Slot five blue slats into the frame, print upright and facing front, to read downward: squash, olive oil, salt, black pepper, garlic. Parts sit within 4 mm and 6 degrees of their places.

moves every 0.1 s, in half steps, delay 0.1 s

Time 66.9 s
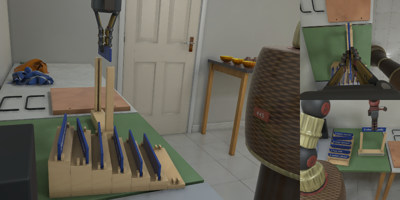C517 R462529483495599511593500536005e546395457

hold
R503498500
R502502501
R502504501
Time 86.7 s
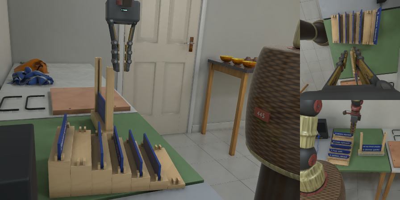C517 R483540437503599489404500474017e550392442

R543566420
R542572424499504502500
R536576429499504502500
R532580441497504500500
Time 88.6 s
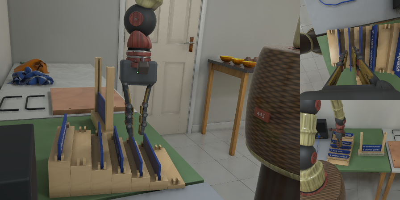C517 R495574414502599489402499478017e538411428

hold
R503504502
R502516504498500499500
R504534505
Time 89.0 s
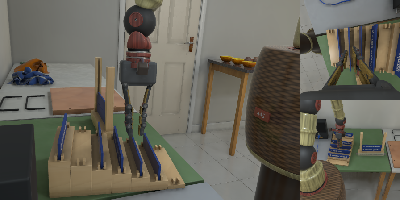C517 R495575414502599489402499478017e538411428

R502544504
R503546502
R503538502500500500483
R504526501
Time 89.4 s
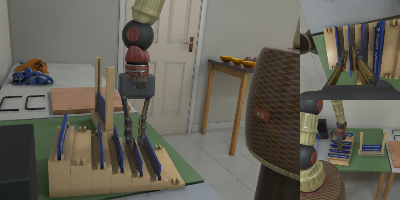C517 R495585415503599488402500478017e533420429

R502514501
R503506500
hold
hold
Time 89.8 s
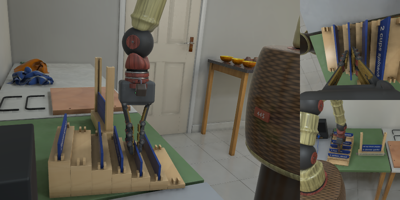C517 R495588415503599488402500478007e533422428

R502496501
hold
hold
R502484501
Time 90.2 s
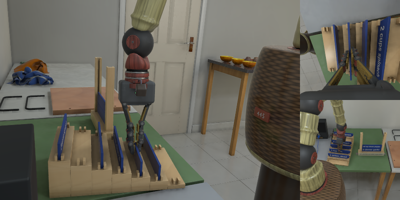C517 R495588415503599488402500478005e533422428

R502468501
R502442501
R502418501
R499398504
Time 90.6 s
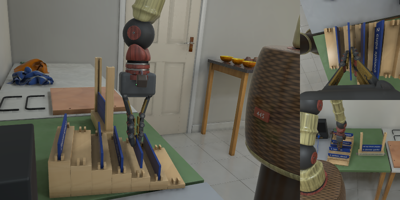C517 R495577415502599488402499478005e537413429

R497390508501498498500
R494386515501496498500
R489388522501496498500
R484390531498496499500
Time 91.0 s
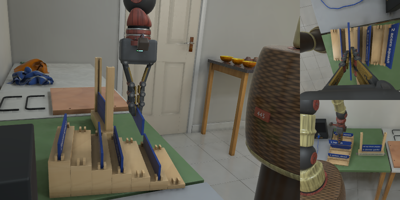C517 R493555418502599488403499476005e547398432

R481394541500494497500
R476400552500494497500
R470408560501494498500
R466420572500494500500
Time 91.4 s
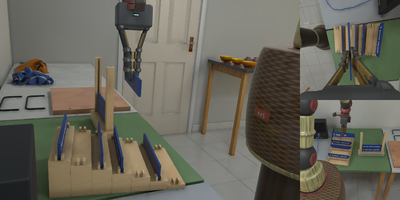C517 R489535427503599488404500473005e555388438

R458430581500494500500
R457450590500494500500
R453466595500494500500
R452486599503494500500
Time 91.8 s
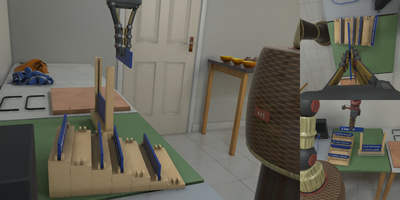C517 R481525443504599488405500469005e556386444

R451494601503494500500
R454502601502494501500
R454502598
R457504593502496501500
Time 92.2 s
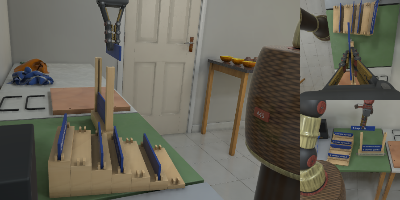C517 R470525466505599488406500465005e549393456

R460506585
R468508569
R476508552
R488510529
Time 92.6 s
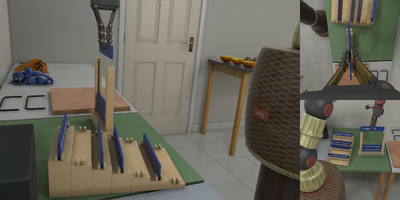C517 R462527481505599488407500464005e543401464

R498510509
R502506497
R504500495
hold
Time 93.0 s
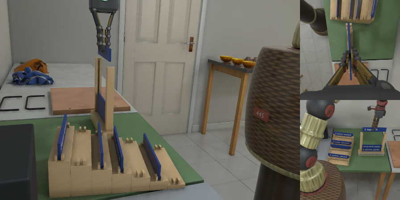C517 R461529483505599489407500464005e543402465

hold
hold
hold
hold
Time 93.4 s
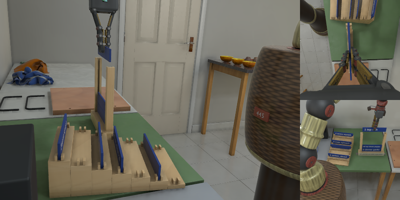C517 R461529483505599489407500464005e542402465

R504496495
hold
Re489500502
R504496498
hold
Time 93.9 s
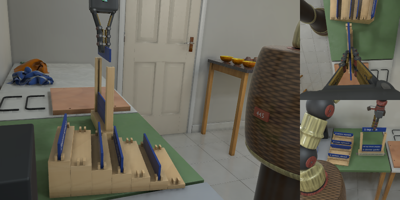C517 R461529482505599489407500464005e542402465

R503500500
R503506500
R504514501
R503518500
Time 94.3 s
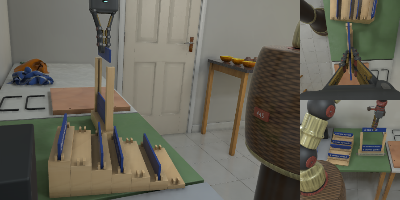C517 R462531482505599489407500464005e541403465

R504518498
R504518498
R504522498500498503500
R503530500
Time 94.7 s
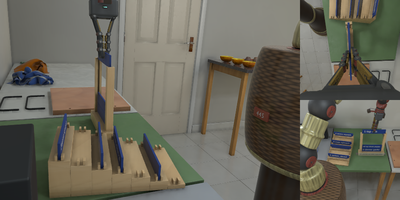C517 R462535483505599489407500464005e540405466

R504544498500500500500
R504562498
R504578498
R504586498
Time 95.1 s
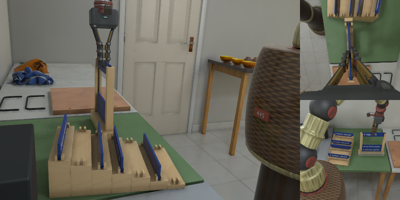C517 R462546483505599488407500463005e536412467

R503578500
R504566498
R504546498
R504530498
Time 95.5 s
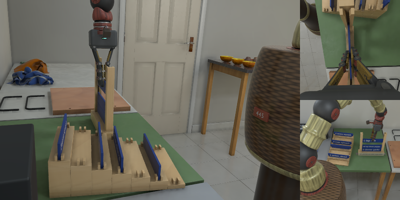C517 R462562483505599489407500463005e531422468

R504518498502500501511
R503512500
R503506500500500500500
hold
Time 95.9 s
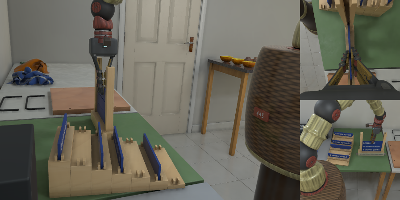C517 R462567483504599489407500463008e530424469

hold
hold
hold
R504484498
R504470498
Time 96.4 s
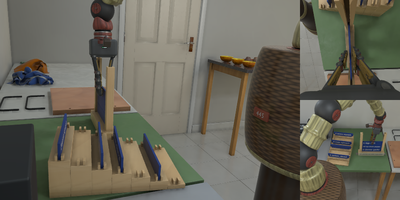C517 R462567483505599489407500463017e530424469

R501442498
R502420497
R503398492
R509392482
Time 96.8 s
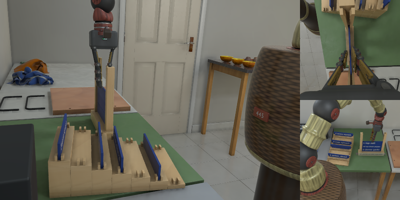C517 R462558482504599489407500463017e533417468

R513394462500502500500
R519406444500504500500
R525424424498506499500
R530442410498506499500
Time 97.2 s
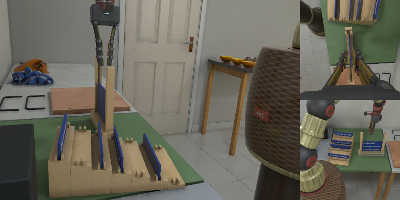C517 R464535474503599489406499465017e543400460

R533466400500506497500
R534486398500506500500
R534510398498506499500
R535526401498506499500
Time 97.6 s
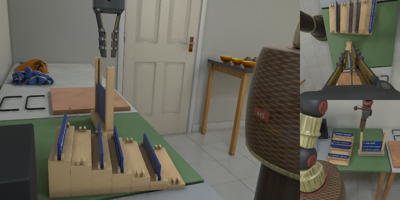C517 R470530454503599489405499469017e548393449

R534542403498506499500
R531550406500506500500
R532560411500506500500
R531564416499506502500
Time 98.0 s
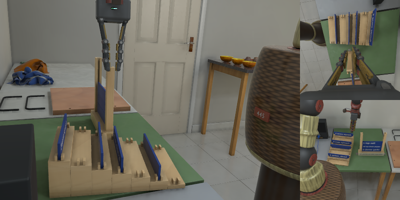C517 R476539434503599489404500473017e546395440

R529570422497506500500
R527572428
R523576440499504502500
R517574450
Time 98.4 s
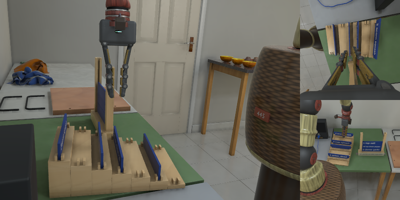C517 R482555418503599489403500477017e541403431

R513566467
R508556483
R505538496
R504522501
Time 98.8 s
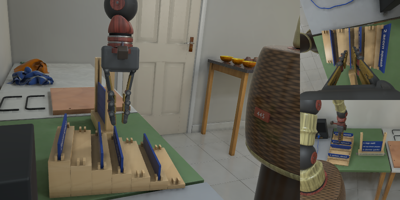C517 R483568412502599489402500478017e537411428

R503508502
hold
hold
hold
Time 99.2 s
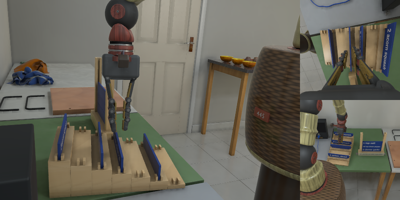C517 R484571412502599488403499478017e536412428

hold
hold
R500496503
hold
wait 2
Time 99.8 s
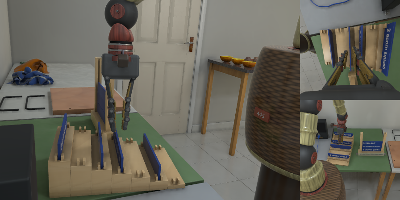C517 R483570412502599488403499478017e536412428

R502506501
R501518498
R503534500
R503544500
R503546500
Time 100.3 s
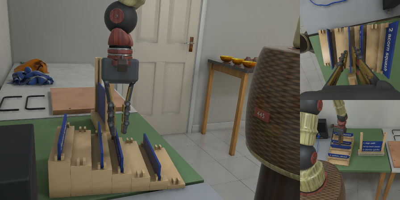C517 R483574412502599488402499478017e534415428

R502540501500500500483
R502528501
R503516502
R502504501
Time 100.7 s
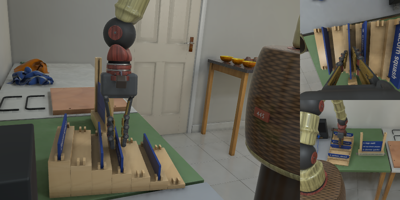C517 R483584412503599488402500478015e531423427

hold
hold
hold
hold
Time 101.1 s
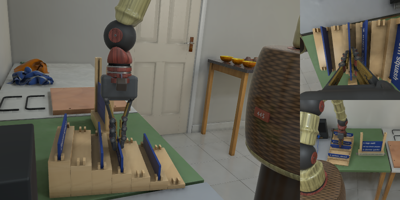C517 R483584412502599488402500478005e531423427

R503486500
R503470500
R502440501
R498416506500494500500
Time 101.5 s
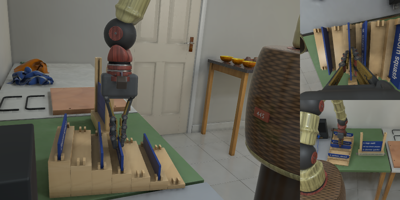C517 R483581412502599488402500478005e533418427

R496400519500476500500
R491398531500456497500
R487406543500434497500
R485418546500418497500
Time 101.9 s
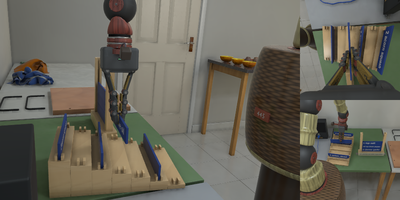C517 R483564415504599489407499463005e538408430

R485430546501410498500
R487438543500408500500
R489442544500408500500
R488444546500410500500
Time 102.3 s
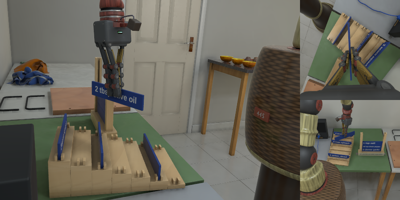C517 R479548425510599493451499413005e543400435

R487446548501410498500
R485450549501410498500
R484450551502410501500
R485452554502410501500
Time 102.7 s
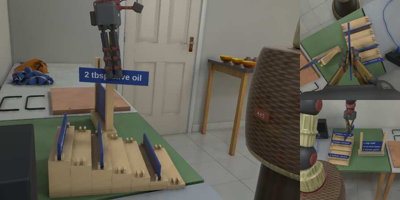C517 R476538435513599501513500401005e545397437

R486456555500408500500
R483458555500408500500
R481462558500410500500
R481468561502410501500
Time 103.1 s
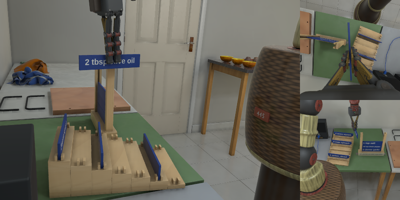C517 R472529447509599508570500428005e548393441

R482480564502410501500
R481486566502410501500
R480492570500410500500
R478496576500414500500
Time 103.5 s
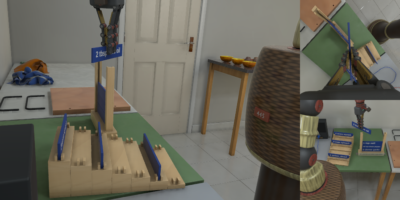C517 R468526460502599512599500484005e549392446

R477502580499428502500
R476502578500444503500
R479502567502464501500
R486502552502478501500
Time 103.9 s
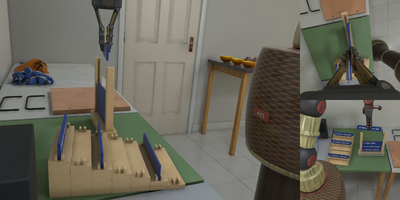C517 R463527477496599511595501530005e548395455

R494508528
R500510510
R503506500
R504500498
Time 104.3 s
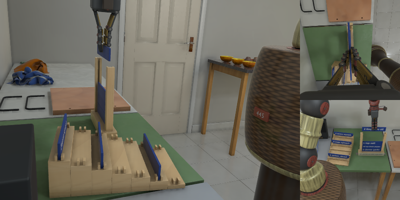C517 R461529482495599511593501536005e546396457

hold
hold
hold
hold
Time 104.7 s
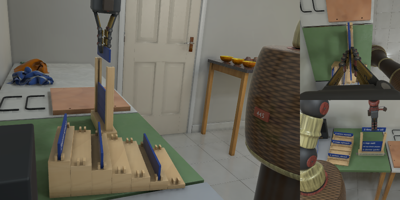C517 R461529482495599511593501536005e546397457

R504496498
R505496496
hold
hold
hold
